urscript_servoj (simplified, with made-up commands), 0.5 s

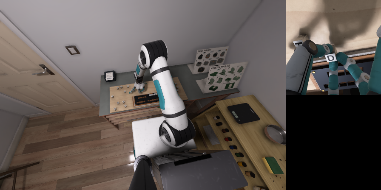R joints -13 51 103 0 26 168, 563 112 879, 0 0 -100, -91 -42 0, 14, tips 0 -15 146, 108 -35 134, 8 10 146, -9 13 147, -104 -33 137. Torso joints 818. Base. Head -10 60. Camera 9 176 1747, 49 -9 -87, -17 -98 0
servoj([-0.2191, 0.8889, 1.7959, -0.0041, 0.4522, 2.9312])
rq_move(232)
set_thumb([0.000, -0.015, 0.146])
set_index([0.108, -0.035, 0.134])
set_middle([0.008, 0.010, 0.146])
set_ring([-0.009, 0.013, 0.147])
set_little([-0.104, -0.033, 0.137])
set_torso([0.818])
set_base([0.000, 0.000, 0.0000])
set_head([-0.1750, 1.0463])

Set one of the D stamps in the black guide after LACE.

servoj([-0.0625, 0.7356, 1.9549, 0.1159, 0.4502, 2.6711])
rq_move(255)
set_thumb([0.000, -0.006, 0.142])
set_index([0.099, -0.032, 0.140])
set_middle([0.004, 0.005, 0.143])
set_ring([-0.003, 0.004, 0.142])
set_little([-0.097, -0.032, 0.142])
set_head([-0.1770, 1.0465])
